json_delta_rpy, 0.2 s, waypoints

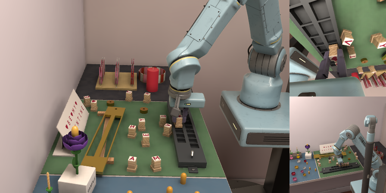R 417 247 52, 1 -15 -99, 100 0 1, 18. Camera 559 1168 540, -4 -91 -41, -100 2 4

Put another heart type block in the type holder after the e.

{"arm": {"position": {"x": -0.1, "y": 0.0, "z": -5.9}, "grip": 0.15}}
